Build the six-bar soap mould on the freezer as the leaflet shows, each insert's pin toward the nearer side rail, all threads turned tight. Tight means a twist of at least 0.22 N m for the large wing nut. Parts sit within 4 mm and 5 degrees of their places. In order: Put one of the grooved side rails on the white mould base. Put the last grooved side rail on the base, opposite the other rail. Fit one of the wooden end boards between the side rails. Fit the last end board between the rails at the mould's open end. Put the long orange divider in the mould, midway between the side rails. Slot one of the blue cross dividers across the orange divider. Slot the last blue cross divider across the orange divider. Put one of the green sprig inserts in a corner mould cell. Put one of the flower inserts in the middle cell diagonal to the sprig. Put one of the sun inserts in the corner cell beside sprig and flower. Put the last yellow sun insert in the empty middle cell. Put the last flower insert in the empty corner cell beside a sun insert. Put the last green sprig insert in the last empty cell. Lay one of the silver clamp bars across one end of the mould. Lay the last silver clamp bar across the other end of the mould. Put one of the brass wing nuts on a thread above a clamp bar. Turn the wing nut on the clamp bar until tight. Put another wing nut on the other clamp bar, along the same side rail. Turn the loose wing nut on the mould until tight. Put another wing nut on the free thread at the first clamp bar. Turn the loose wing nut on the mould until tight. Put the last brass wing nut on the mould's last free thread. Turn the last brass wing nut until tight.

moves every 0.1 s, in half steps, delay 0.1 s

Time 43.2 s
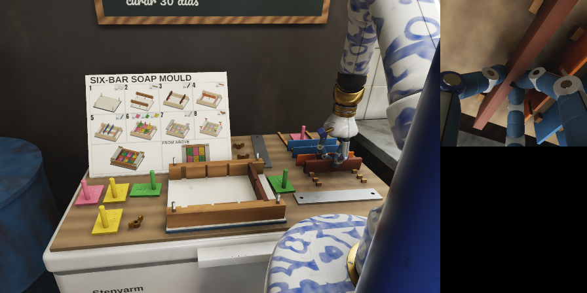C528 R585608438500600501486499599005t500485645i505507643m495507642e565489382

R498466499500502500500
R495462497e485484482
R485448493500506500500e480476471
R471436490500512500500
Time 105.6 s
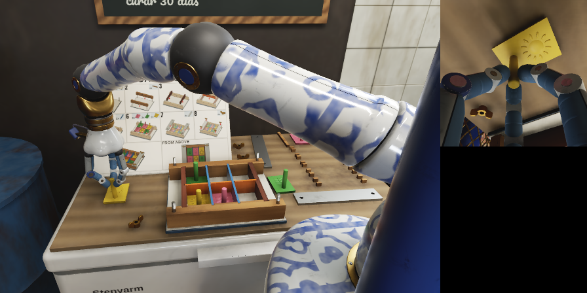C528 R432604403500600501579499561008t500488646i511506646m490506646e495520355

Rt500518489i478487483m522487483
Ri478487484
Rt500518489i476485482m524486482
R500492500t500519488i476485481
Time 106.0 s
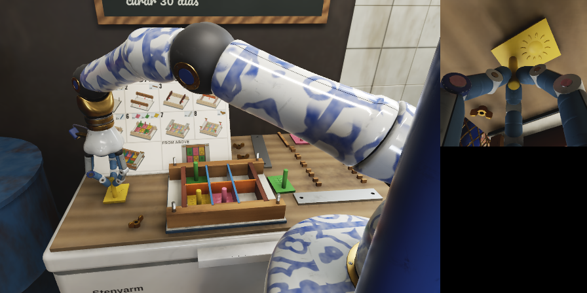C528 R432604403500600501579499561006t500489645i509506645m491505645e495520355

R500484500
R503478499
R503474499
R503468499500498500500
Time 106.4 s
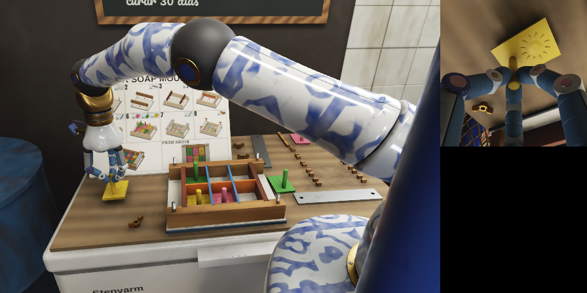C528 R432600403500600501579499561006t500489645i509506645m491505645e495518355

R506462501500492500500
R516452505500480500500
R528446508500464500500
R544452512500442500500
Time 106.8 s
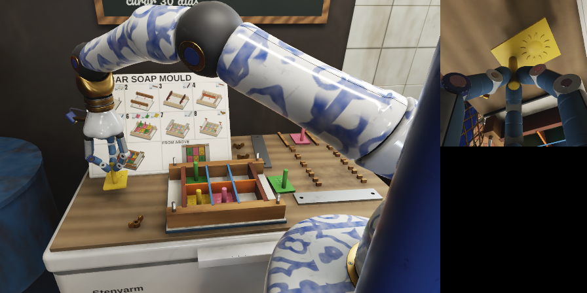C528 R434592404500600501572499569006t500489645i509506645m491505645e497513354

R556464515500422500500t500521487i474484478m526485479
R567478517500408500500t500523485i471482475m529483476
R575486519501400498500t500526483i468481471m531481472e544446508
R576490520499396497500e548452510
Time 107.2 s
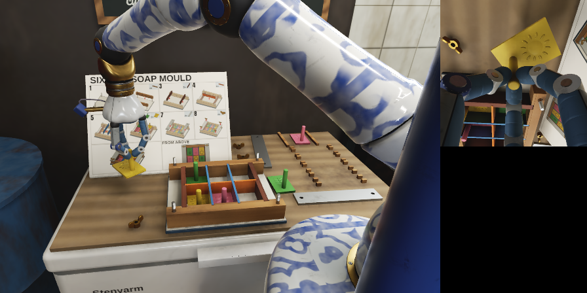C528 R449585408499600502512498599005t500489645i509506645m491505645e508498355

R576490520499396497500i469481471m531482472
R577490523499396497500t500525483i469481472m531482473
R575490522500394500500
R575490519500394500500
